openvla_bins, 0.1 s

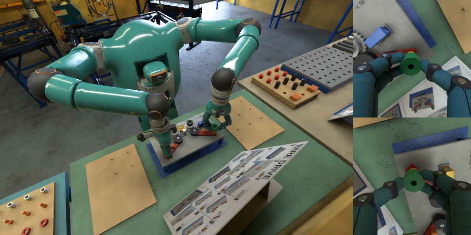R -38 125 617, 7 66 74, -31 -69 65, 22, tips 0 -19 145, 12 21 147, -12 19 146. L 162 39 676, 7 67 74, 97 13 -21, 21, tips 0 19 145, 12 -19 146, -12 -19 146. Base. Camera 650, -7 -67 -74

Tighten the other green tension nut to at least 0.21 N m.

128 128 128 130 158 161 14 128 128 128 128 128 128 128 128 128 128 128 128 131 158 161 14 128 128 128 128 128 128 128 128 128 128 128 128
